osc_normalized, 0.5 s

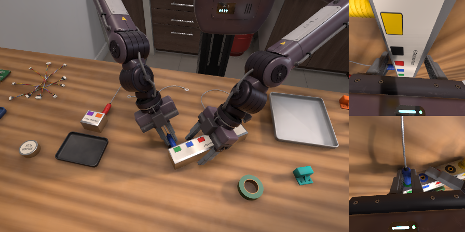R 576 -220 25, 31 40 -86, -42 87 25, 15. L 606 -145 24, 23 -52 -82, 92 39 1, 76. Camera 898 -203 562, -60 -1 -80, -2 100 0

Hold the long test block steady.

[-0.001, -0.001, 0.000, 0.000, 0.000, 0.000, 1.00, -0.111, 0.241, 0.306, 0.000, 0.000, 0.000, -0.38]
